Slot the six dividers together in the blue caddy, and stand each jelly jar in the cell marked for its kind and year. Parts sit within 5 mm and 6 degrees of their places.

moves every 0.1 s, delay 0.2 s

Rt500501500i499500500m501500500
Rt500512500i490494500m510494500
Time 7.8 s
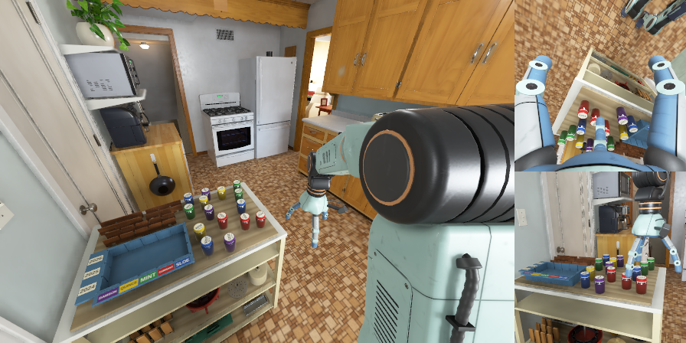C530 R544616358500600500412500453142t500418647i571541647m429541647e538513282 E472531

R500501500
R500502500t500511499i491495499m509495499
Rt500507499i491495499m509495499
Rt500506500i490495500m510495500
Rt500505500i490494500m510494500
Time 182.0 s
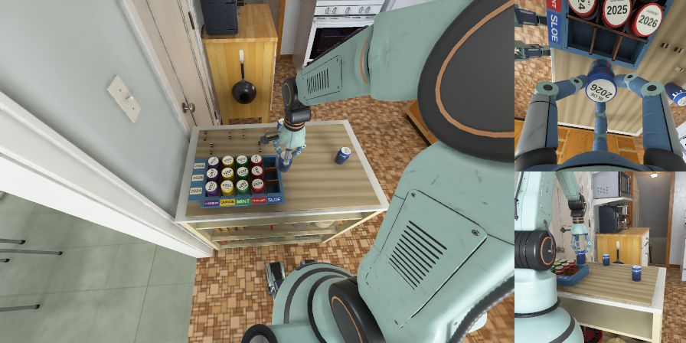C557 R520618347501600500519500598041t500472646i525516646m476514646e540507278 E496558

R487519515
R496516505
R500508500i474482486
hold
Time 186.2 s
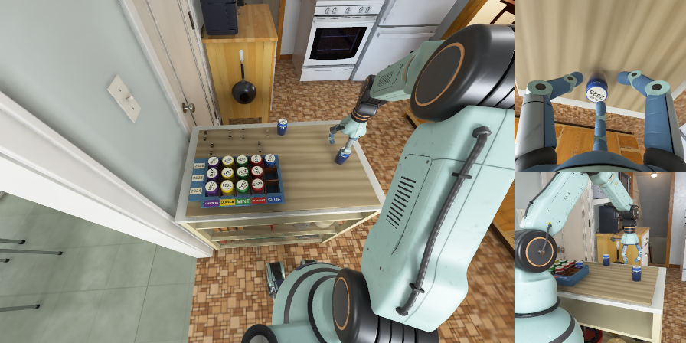C557 R589633371499600500519500598057t500463646i532518647m469518646e566525301 E496558

R510500502
R503500501500500499500
R500500500
hold
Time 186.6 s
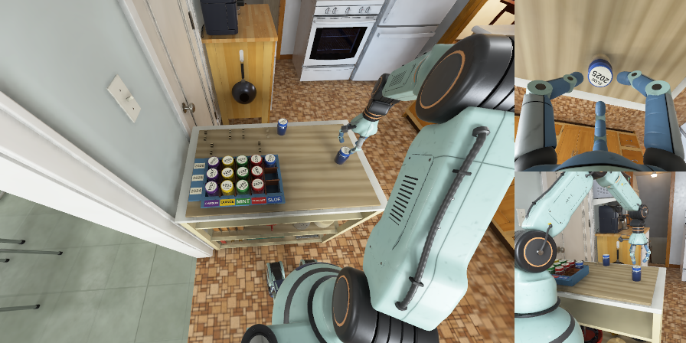C557 R595633372500600500519500598057t500463646i532518647m469518646e568526302 E496558

hold
R499512500
R498523500t500505500i496498500m504497500
R498525500
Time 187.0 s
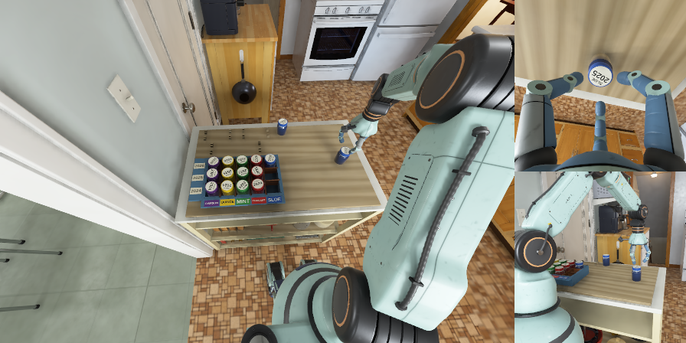C557 R595635372500600500519500598057t500463646i532518647m469518646e568527303 E496558

R499519500501500500500t500505500i496498500
R500511499t500505500i496498500m504498500
Rt500502500i496498500m504498500
Rt500499500i496497500m504498500
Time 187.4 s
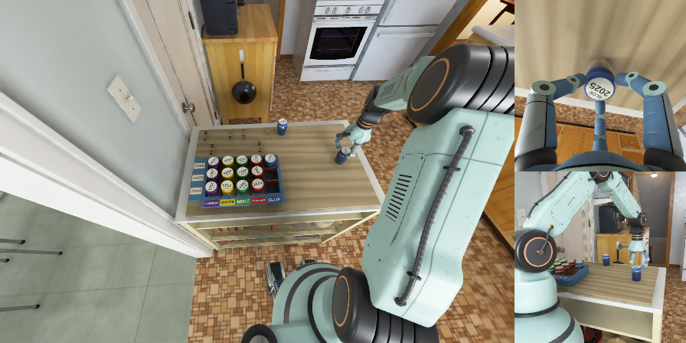C557 R594643372500600500519500598047t500469647i527516647m473516646e569530306 E496558

Rt500504499i496497499m504498499
Rt500513496i486491494m514492494
Rt500521492i476487488m523487488
R500497500t500522491i473485485m526485486
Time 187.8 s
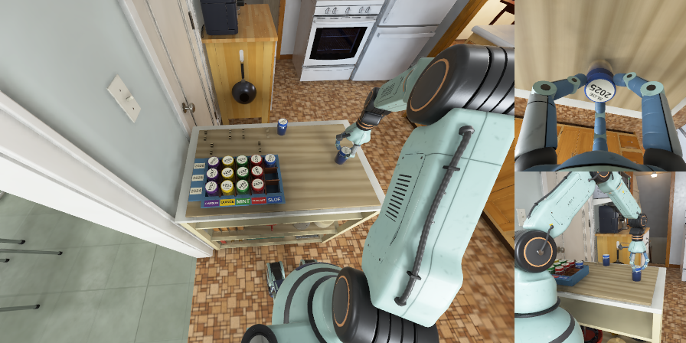C557 R594643372500600500519500598043t500470646i526515647m475515646e569530306 E496558

R500486500
R499473500
R497460499
R492452498
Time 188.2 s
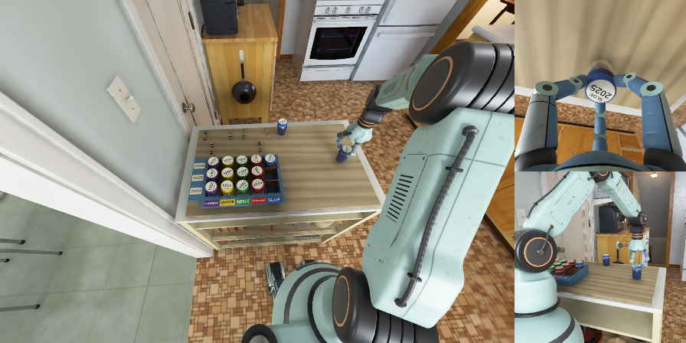C557 R594638372500600501519499598041t500472646i525515646m476514646e568527304 E496558

R479458493
R466468489
R457482486
R451493484
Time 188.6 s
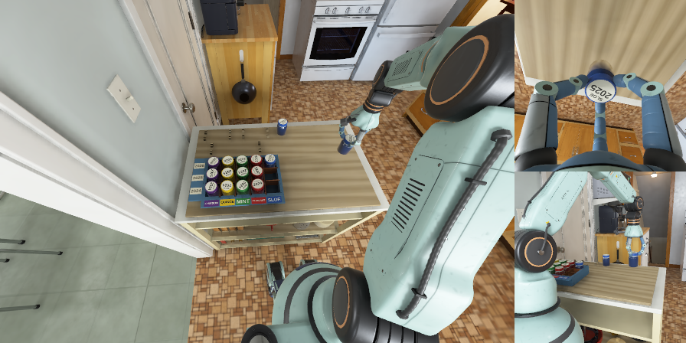C557 R588621370500600501519499598041t500472646i525515646m475514646e564520297 E496558

R450498484
R451499484
R449500483
R449500483m526486486
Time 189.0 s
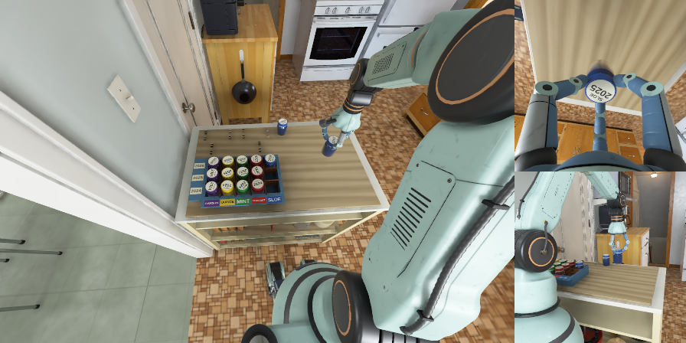C557 R564618362501600501519499598041t500472646i525515646m475514646e553512287 E496558

R450499484
R449499484
R450499484
R450499483
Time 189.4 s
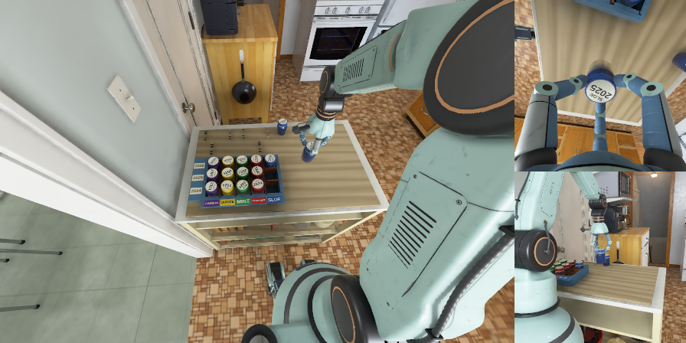C557 R542618354501600501519499598041t500472646i525515646m476514646e546509281 E496558

R450501483
R452503485499500501500
R457510486
R466518489
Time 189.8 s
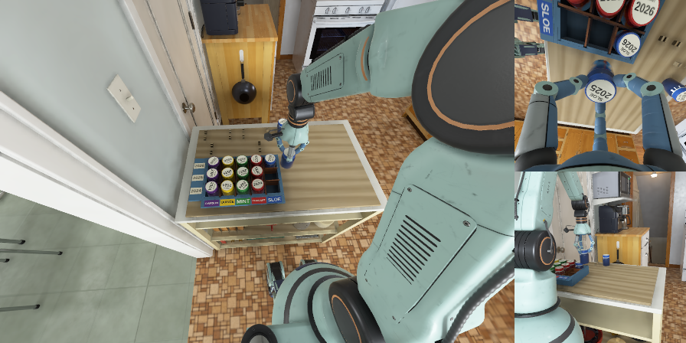C557 R523619348501600501519499598041t500472646i525515646m476514646e542507278 E496558

R481519494
R494515498m526487486
R500508500
hold
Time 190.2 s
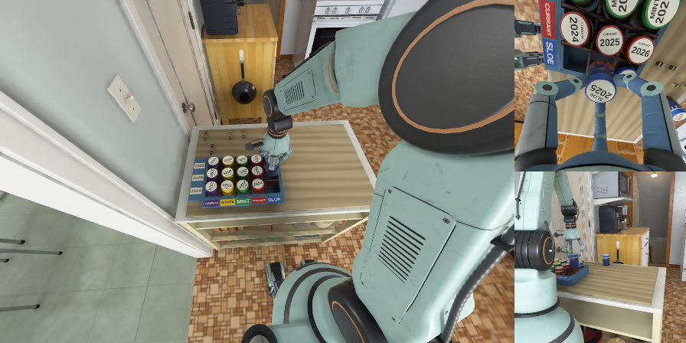C557 R511626344500600500519500598041t500472646i525515646m476514646e536509281 E496558

hold
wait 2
R500503500
R500506500
R500509500
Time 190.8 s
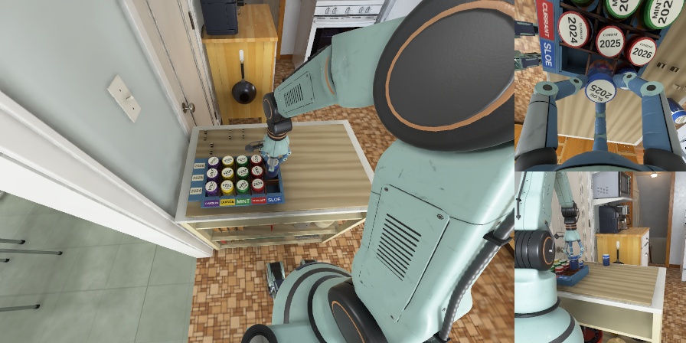C557 R511627344500600500519500598041t500472646i525515646m476515646e536510282 E496558

R500512500
R500517500
R500520500i473486486m526487487
R500520500
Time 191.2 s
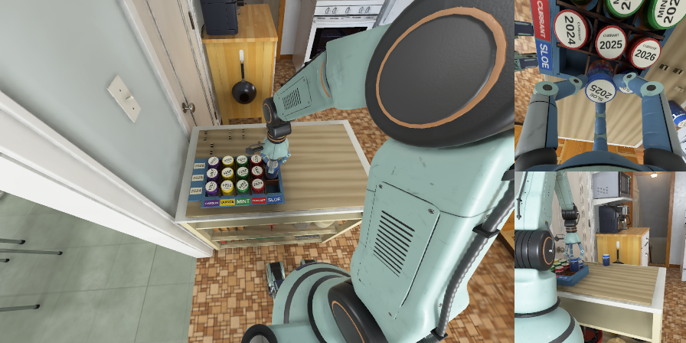C557 R511632344500600500519500598041t500472646i525515646m476515646e535512285 E496558

R500516500
R500511500
R500506500
hold
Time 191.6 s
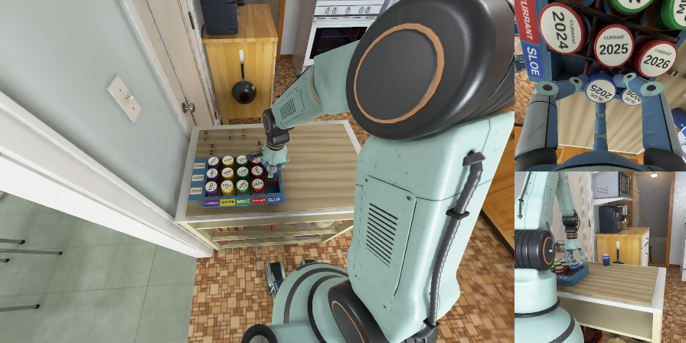C557 R511639344500600500519500598041t500472646i525515646m476515646e534514289 E496558

hold
Rt500516494i479489491m520490491
R500499500t500505498i493496498m507496498
Rt500499500i501500500m499500500
R500496500t500497500i502501500m498501500
R501486503t500495500i504502500m496503500
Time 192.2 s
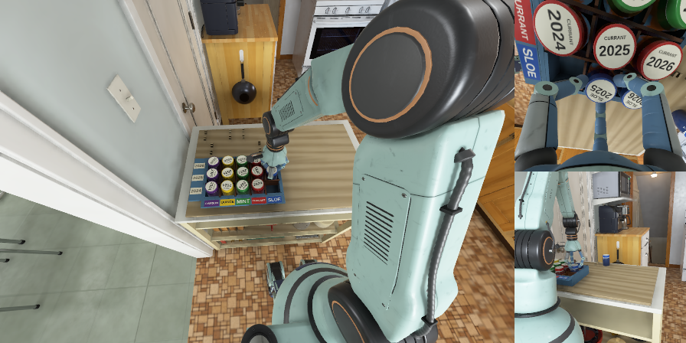C557 R511641344500600500519500598043t500471646i526516647m475515646e534515290 E496558

R502478509t500493500i505503500m495503500
R506480525t500494500i504502500
R510487542501499500500t500497500
R513494552502500500500
